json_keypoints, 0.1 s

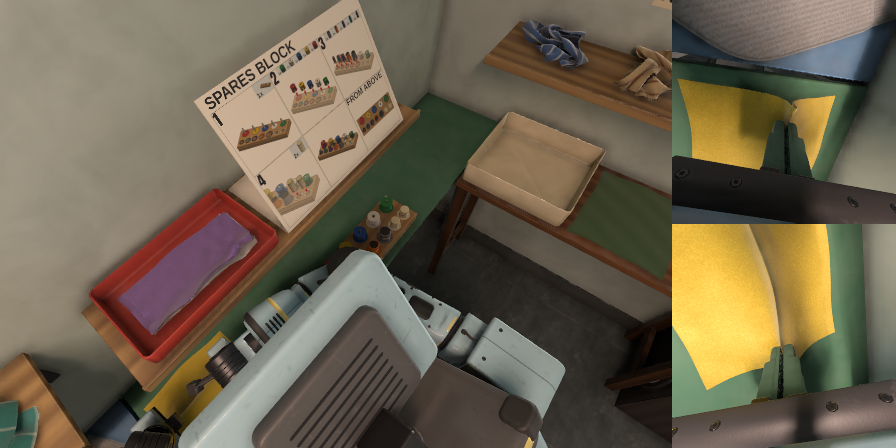R 558 80 46, 38 -1 -92, 92 -4 38, 2. L 561 271 47, 39 -2 -92, 92 -3 39, 2. Base. Camera 195 27 969, 38 -38 -84, -76 -64 -6
{"right": {"points": [512.1, 81.3, 156.7, 547.9, 80.0, 41.6, 568.4, 79.2, 50.2]}, "left": {"points": [514.3, 273.4, 157.7, 571.3, 270.7, 51.5, 550.8, 271.3, 42.8]}, "base": [0.0, 0.0, 0.000]}

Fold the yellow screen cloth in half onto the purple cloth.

{"right": {"points": [497.1, 82.0, 161.6, 548.5, 79.6, 52.7, 565.8, 79.0, 62.7]}, "left": {"points": [498.2, 273.8, 163.2, 568.9, 270.5, 65.6, 549.6, 271.1, 54.2]}, "base": [0.1, -0.2, 0.000]}
